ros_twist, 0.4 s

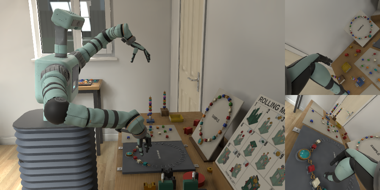R 437 -354 46, 0 -1 -100, 64 77 0, 14, tips 13 21 105, 13 58 105, 5 37 62. L 457 133 392, 0 0 -100, -100 0 0, 81, tips 13 10 103, 18 -89 104, 3 -90 105. Base. Camera 352 -1386 567, 7 97 -24, 100 -8 -1

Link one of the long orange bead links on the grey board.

right_twist: {linear: {x: 0.007, y: 0.260, z: -0.002}, angular: {x: 0.00, y: 0.02, z: -0.58}}
right_gripper: {position: 0.013}
right_thumb: {thumb_x: 0.000, thumb_y: 0.000, thumb_z: 0.000}
right_index: {index_x: 0.000, index_y: 0.000, index_z: 0.000}
right_middle: {middle_x: 0.000, middle_y: 0.000, middle_z: 0.000}
left_twist: {linear: {x: 0.000, y: 0.000, z: 0.000}, angular: {x: 0.00, y: 0.00, z: 0.00}}
left_gripper: {position: 0.081}
left_thumb: {thumb_x: 0.000, thumb_y: 0.000, thumb_z: 0.000}
left_index: {index_x: 0.000, index_y: 0.000, index_z: 0.000}
left_middle: {middle_x: 0.000, middle_y: 0.000, middle_z: 0.000}
cmd_vel: {linear: {x: 0.000, y: 0.000}, angular: {z: 0.000}}
